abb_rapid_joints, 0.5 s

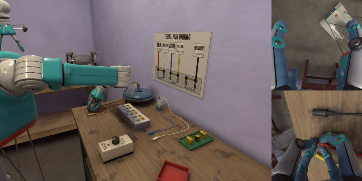R joints 57 65 -66 89 -63 76 -47, 427 -275 26, -28 49 -83, -34 -85 -39, 6, tips 0 -6 123, 15 0 122, 0 14 122, -7 0 123. L joints 108 50 -59 95 -64 111 -14, 397 137 371, 0 0 -100, 0 -100 0, 126, tips 0 73 123, 73 0 123, 0 -73 123, -73 0 123. Torso joints 420. Base. Camera -414 -681 443, 93 14 -33, 14 -99 -1
T_ROB_R: MoveAbsJ [56.9,65.0,-65.5,89.0,-63.3,75.9,-46.9], vmax, fine, tool0;
T_ROB_R: g_MoveTo 6.3;
T_ROB_R: Set_thumb [0.0,-5.6,122.9];
T_ROB_R: Set_index [15.5,0.0,121.8];
T_ROB_R: Set_middle [0.0,14.1,122.2];
T_ROB_R: Set_ring [-6.8,0.0,123.1];
T_ROB_L: MoveAbsJ [107.7,50.2,-58.5,95.4,-63.7,110.6,-13.5], vmax, fine, tool0;
T_ROB_L: g_MoveTo 126.1;
T_ROB_L: Set_thumb [0.0,72.7,123.1];
T_ROB_L: Set_index [72.8,0.0,123.1];
T_ROB_L: Set_middle [0.0,-72.8,123.1];
T_ROB_L: Set_ring [-72.8,0.0,123.1];
Set_torso [420.2];
Set_base [0.0,0.0,0.0];

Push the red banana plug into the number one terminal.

T_ROB_R: MoveAbsJ [71.3,73.9,-69.1,104.1,-76.2,81.6,-25.0], vmax, fine, tool0;
T_ROB_R: g_MoveTo 0.0;
T_ROB_R: Set_thumb [0.0,3.6,117.3];
T_ROB_R: Set_index [4.7,0.0,116.3];
T_ROB_R: Set_middle [0.0,3.4,116.5];
T_ROB_R: Set_ring [6.8,0.0,114.5];
